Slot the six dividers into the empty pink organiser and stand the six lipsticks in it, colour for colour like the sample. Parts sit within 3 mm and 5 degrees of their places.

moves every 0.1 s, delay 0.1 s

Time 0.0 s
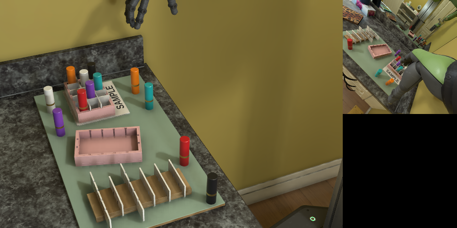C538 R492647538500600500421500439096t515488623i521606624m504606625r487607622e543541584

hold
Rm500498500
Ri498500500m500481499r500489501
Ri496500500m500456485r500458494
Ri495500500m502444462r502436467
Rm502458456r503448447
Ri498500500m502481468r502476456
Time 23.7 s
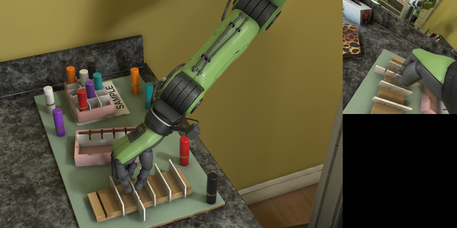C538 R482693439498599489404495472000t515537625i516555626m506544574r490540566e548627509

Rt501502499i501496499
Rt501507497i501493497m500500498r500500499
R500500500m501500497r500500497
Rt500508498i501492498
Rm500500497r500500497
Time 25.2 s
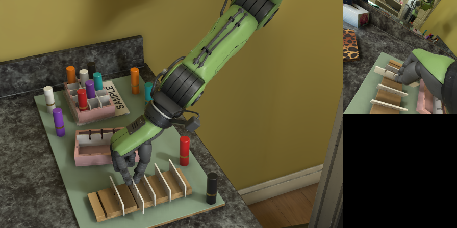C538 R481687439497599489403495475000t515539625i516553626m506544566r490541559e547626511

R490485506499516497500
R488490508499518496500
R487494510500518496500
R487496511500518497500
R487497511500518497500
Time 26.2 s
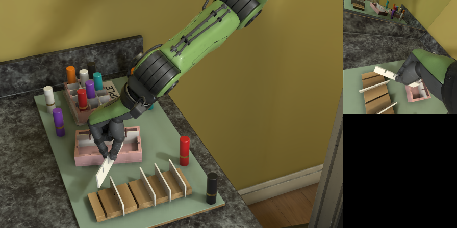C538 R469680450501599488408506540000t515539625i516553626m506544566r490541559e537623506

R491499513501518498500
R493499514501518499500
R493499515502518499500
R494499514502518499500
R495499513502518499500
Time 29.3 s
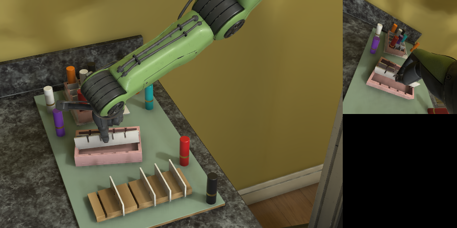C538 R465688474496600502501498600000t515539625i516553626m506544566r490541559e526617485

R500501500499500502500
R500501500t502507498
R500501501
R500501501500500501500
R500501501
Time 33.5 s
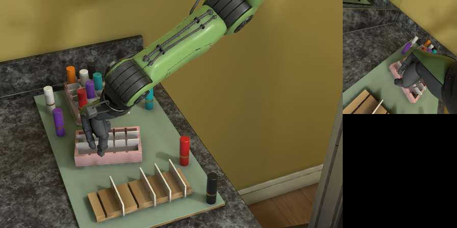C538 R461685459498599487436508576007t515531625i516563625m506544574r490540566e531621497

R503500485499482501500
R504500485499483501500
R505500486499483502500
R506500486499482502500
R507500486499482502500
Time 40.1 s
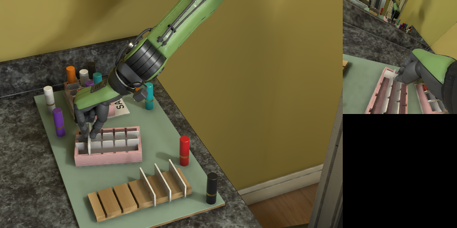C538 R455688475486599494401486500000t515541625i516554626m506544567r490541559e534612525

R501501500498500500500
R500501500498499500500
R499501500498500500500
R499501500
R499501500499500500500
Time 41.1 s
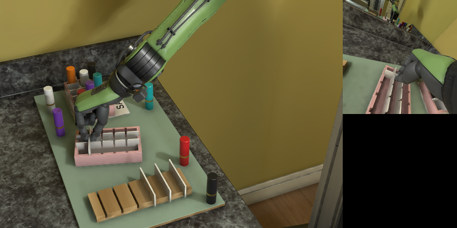C538 R455691476487598488401487501000t515540625i516554626m506544567r490541559e535613525

hold
R500501500
R500501500
Rt501506498i501494498
Rt500502499i500498499
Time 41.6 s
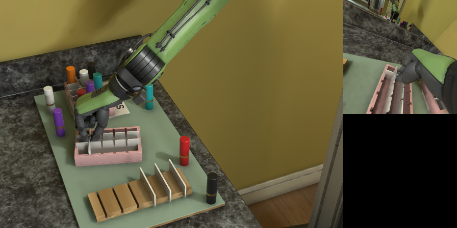C538 R455693475487598488401487501000t515540625i516554626m506544567r490541559e535613524

Rt500499500i500501500
Rt500498500i500502500
Rt500496500i499503500
Rt500495500i499504500
Rt500492500i499508500m500500502r500499503
Rt500494500i499506500r500499505
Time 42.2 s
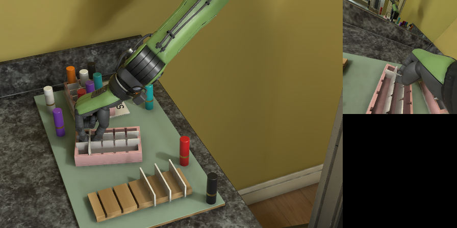C538 R455693476487598488401487501000t515537625i516557626m506544567r490541559e535613524

Rm500500502r500499505
Rt500499500i500501500m500500502
Rm500500502r500500502
Rm500500502
Rm500500502
Rm500500502
R500499500m500500502
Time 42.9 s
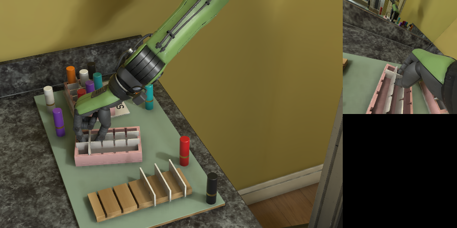C538 R455693476487598488401487501007t515531625i515563626m507544571r490540566e535613524

R500497500m500500502
R500494500m500500502
R501490500500500501500
R502487499500499501500
R509487495500496501500
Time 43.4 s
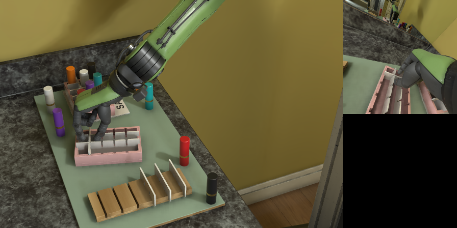C538 R455690476486598488401486501007t515531625i515563626m507544574r490540566e535612525

R519489490500493500500
R529492484499491499500
R536496479497490498500
R540499477496490497500
R542500476495491496500
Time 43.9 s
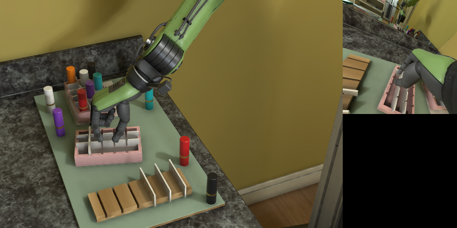C538 R469685467490598484402488487007t515531625i515563626m507544574r490540566e537609532

R542501477494493496500
R542501478494494496500
R543501480493495495500
R542501481493495495500
R538502484494497496500
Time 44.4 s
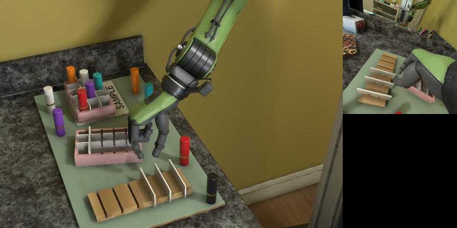C538 R491685455500596472403493476007t515531625i515563626m507544574r490540566e547613535

R531503487495498496500
R523505492497498497500
R516506496498499498500
R509504498
hold
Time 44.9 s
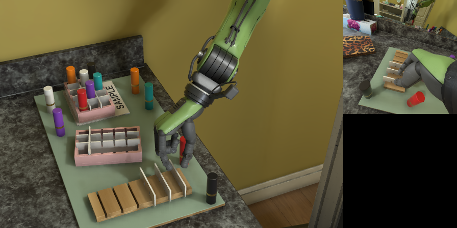C538 R505687449507594466404497473007t515531625i515563626m507544574r490540566e556617534

hold
hold
R500507500t500506500i501493500
R500514500
R500514500500500500500t500506500i501493500
R500511500t500506499i501493499
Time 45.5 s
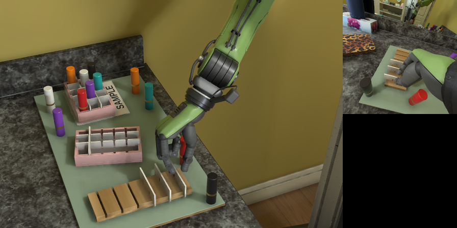C538 R505690449507594466404497473001t515535625i516558626m507544574r490540566e558619533

Rt500506499
Rt500505500
Rt500503499i500496499
Rt501505498i501493498m500500497r500500497
hold
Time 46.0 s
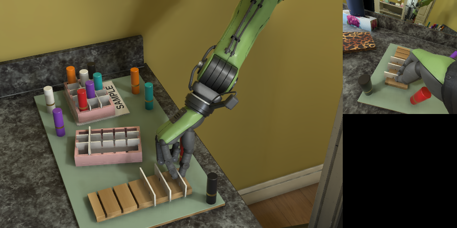C538 R505693449507594466404497473000t515539625i516554626m507544574r490540566e559620532

Rt500507498i501492498m500500497r500500497
Rm500500497r500500497
Rm500500497
R500498501
R500495501t501508498m500500497r500501498
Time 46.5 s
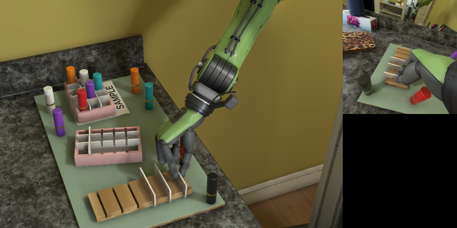C538 R505693449507594466404497473000t515539625i516552626m507544569r490540561e559620532

R500492500
R500488500
R496480502499501500500
R488474506499502501500
R475478514501502502500
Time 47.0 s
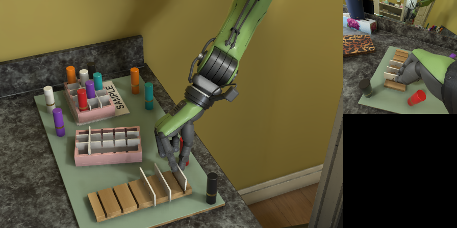C538 R504687450506594466404497474000t515539625i516552626m507544566r490541559e556617535

R462486523503503504500
R455492527504504504500
R455495528504506504500
R456498529504508503500
R457499529503509503500
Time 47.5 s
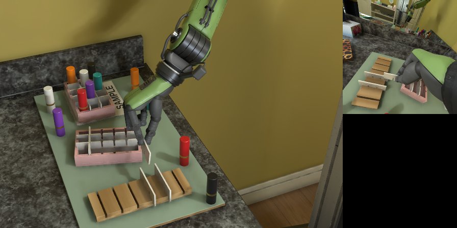C538 R484680462499595470402493480000t515539625i516552626m507544566r490541559e539602541

R460500527501510502500
R465501523500510502500
R474504517499509501500
R483506510498507500500
R492504504499504500500
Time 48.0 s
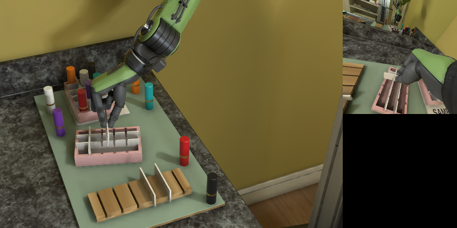C538 R464680476491596472401490497000t515539625i516552626m507544566r490541559e532597539

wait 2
R500500500500500500500
hold
R500500499
R500500499499501500500
R500502499
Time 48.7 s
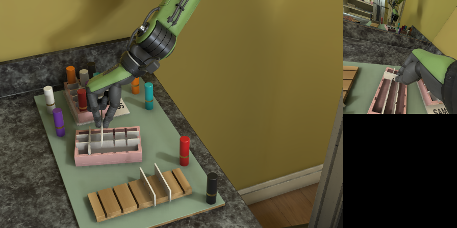C538 R462682477490595472401489501000t515539625i516552626m507544566r490541559e532599538

R500504499499501500500
R500506500
R500508500
R500510500
R500509500500500500500
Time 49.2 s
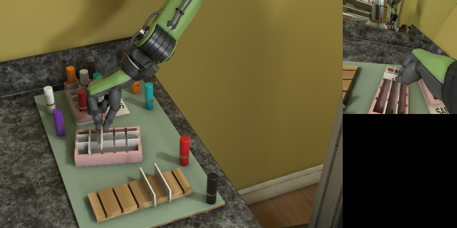C538 R462684477490595470401490503000t515539625i516552626m507544566r490541559e534602537

R500507499
R500504498499500500500
R500502498
R500501500498500500500
R501501500497500500500
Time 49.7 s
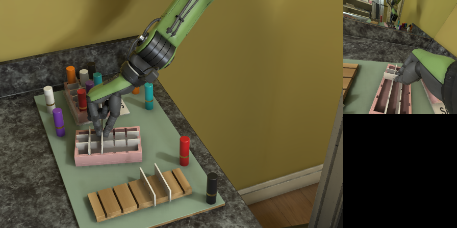C538 R462688476490595469401490503000t515539625i516552626m507544566r490541559e535605535

R501501500
R501501500498500500500
R500501500
R499501501499500500500
R499501500498500500500
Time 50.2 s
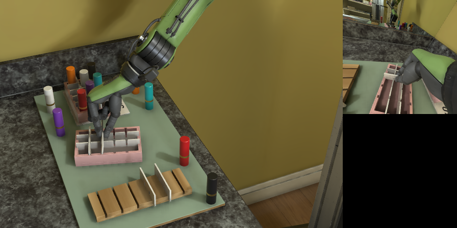C538 R462688476491593466400491503000t515539625i516552626m507544566r490541559e536605535

R499503500
R498506501499500500500
R498509502499500500500
R499509501
R500507500
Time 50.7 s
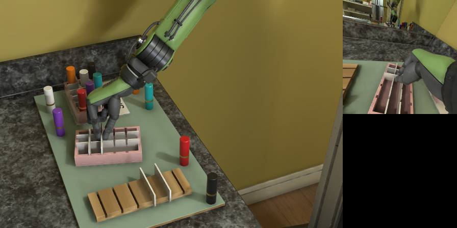C538 R461691477491593463400491503000t515539625i516552626m507544566r490541559e536607534

hold
hold
Rt502506498i501495499
Rt500502499i500498499
Rt500499500i500501500
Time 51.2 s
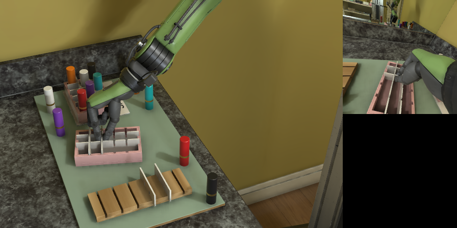C538 R461693477491592463400491503000t515539625i516553626m507544566r490541559e537609532

Rt500498500i500503500
Rt500497500i500505501
Rt500496500i499506501
Rt500492499i497517500m500500504r500499503
Rt500495500i498515498m500500506r500499505
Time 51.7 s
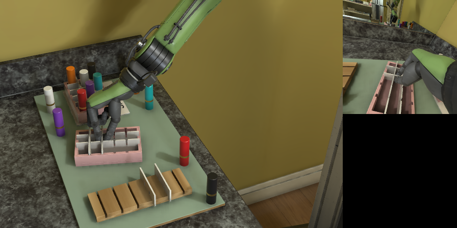C538 R461693477491593463400491503000t515535625i517553626m507544566r490541559e537609532

Rt500498500i499508498m500500506r500499505
Rt500501500i500500499m500499503r500500504
Rm499500502
Ri500498501
hold
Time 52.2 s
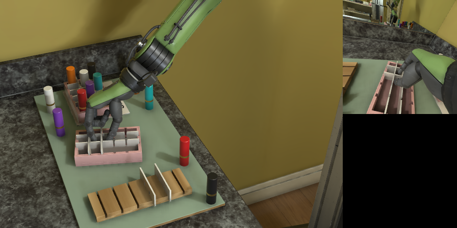C538 R461693477491593463400491503007t515531625i515564625m506543573r490540565e537609532

R500497500m500500501
R500494500
R500490500
R502488499
R508487492502497501500
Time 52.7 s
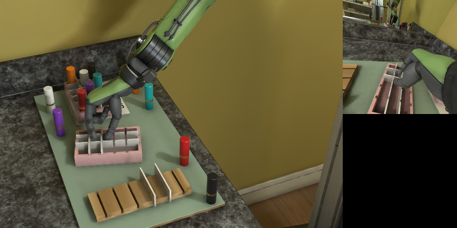C538 R461689477491593463400491503006t515531625i515562626m506543574r490540566e536607534

R516488485505493501500
R525491476505491501500
R532495469504490501500
R535498467502491500500
R536499467501492499500
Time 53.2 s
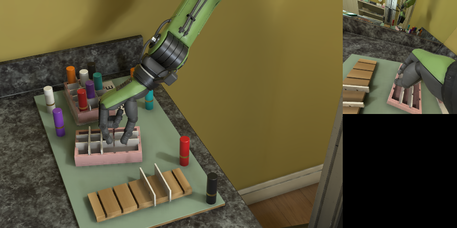C538 R473685465494595469401490488006t515531625i515562626m506543574r490540566e538606536

R537500468501493499500
R536501469501494499500
R533502473501495498500
R529502478501495498500
R522504485502496499500
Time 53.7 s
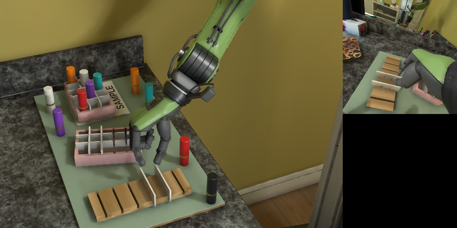C538 R492685449500596471403493477006t515531625i515562626m506543574r490540566e549616531

R514506491502497499500
R508505496
hold
hold
hold
R500508501t500505500i500495500
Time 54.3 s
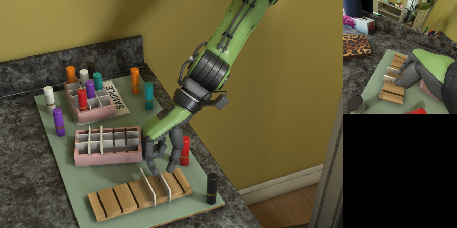C538 R497687446502596473404494473006t515531625i515562626m506543574r490540566e554621528

R500515501501500499500t500506500i501494500
R500514500i501493500
R499510499t500506500i501493500
R499506500t500505500i501494500
R500502500t500505500
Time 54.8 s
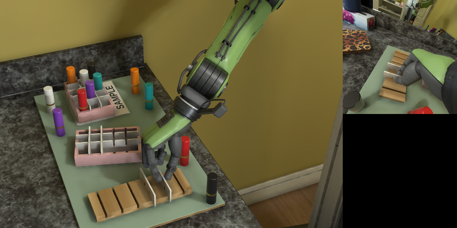C538 R497693446503596474404496473000t515537625i516555626m506543574r490540566e556623525

Rt500503498i500495498
Rt501506497i501493497m500500497r500500498
Rr500500497
Ri501496499m500500497
Rm500500497r500500497
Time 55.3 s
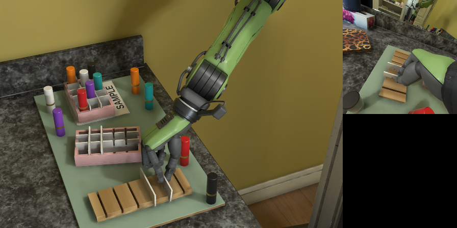C538 R497693446503596474404496473000t515537625i517550625m506543572r490540564e556623525

R501499500
R501497500m500500497r500500497
R500495500
R500492500
R500487501m500501498r500501499
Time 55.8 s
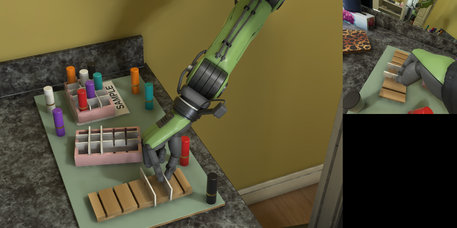C538 R497692446503596474404496473000t515538624i517552626m506543568r490540560e555623526

R497482503499501501500
R492480507499503501500
R483483518500504501500
R474489527502505502500
R470494532503506502500
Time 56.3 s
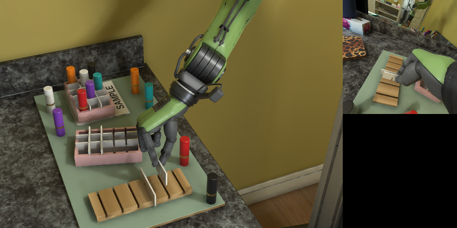C538 R493683450500596473403494477000t515538624i517552626m506544566r490541559e549616532

R469497534504507502500
R470498534504508502500
R471498533503508501500
R475498529502508501500
R479499524502507501500
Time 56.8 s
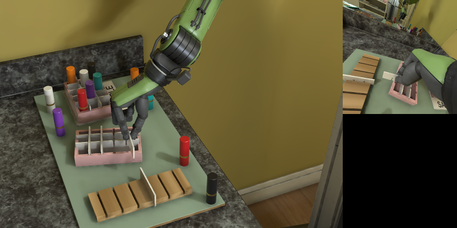C538 R477682469494598479401492490000t515538624i517552626m506544566r490541559e537603539

R485500518501507501500
R489499513499506500500
R494499506
R498500502500501500500
hold
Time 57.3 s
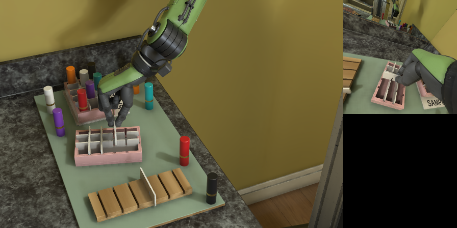C538 R469681478491598480400491500000t515538624i517552626m506544566r490541559e533598540

hold
hold
hold
R499501499501502500500
R498502499501504500500
R499503499501503500500
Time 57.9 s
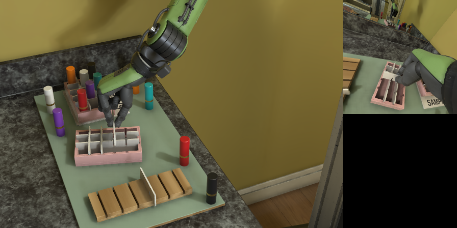C538 R468682478491598481400491503000t515538624i517552626m506544566r490541559e534599540

R500505500
R500507500
R499509500500501499500
R500510500t502507498
R500509499
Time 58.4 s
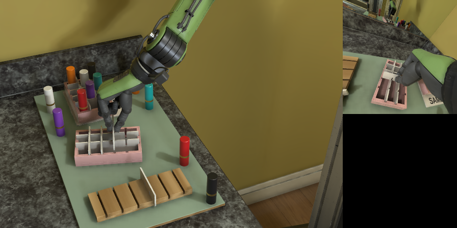C538 R468686478491598482400492505000t515538624i517552626m506544566r490541559e536603537

R500505498
R500502498499500500500
R500501499498500500500
R500501500498500500500
R501501501498500500500
